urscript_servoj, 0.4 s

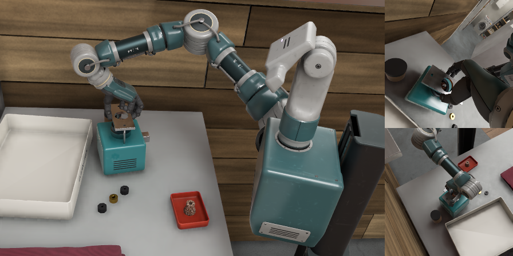R joints 117 35 -128 77 -60 113 3, 517 -261 179, 0 2 -100, -88 -48 0, 53, tips 15 11 124, 23 78 126, 6 78 125, -10 43 56, -22 42 51. Torso joints 624. Base. Camera 183 781 953, 9 -80 -59, -98 -19 11
servoj([2.0450, 0.6033, -2.2257, 1.3378, -1.0541, 1.9678, 0.0476])
rq_move(115)
set_thumb([0.015, 0.011, 0.124])
set_index([0.023, 0.078, 0.126])
set_middle([0.006, 0.078, 0.125])
set_ring([-0.010, 0.043, 0.056])
set_little([-0.022, 0.042, 0.051])
set_torso([0.624])
set_base([0.000, 0.000, 0.0000])

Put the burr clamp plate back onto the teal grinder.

servoj([2.0307, 0.6060, -2.2267, 1.3445, -1.0639, 1.9520, 0.0480])
rq_move(154)
set_thumb([0.016, 0.031, 0.122])
set_index([0.023, 0.067, 0.123])
set_middle([0.006, 0.068, 0.122])
set_ring([-0.010, 0.044, 0.056])
set_base([0.000, 0.000, 0.0001])
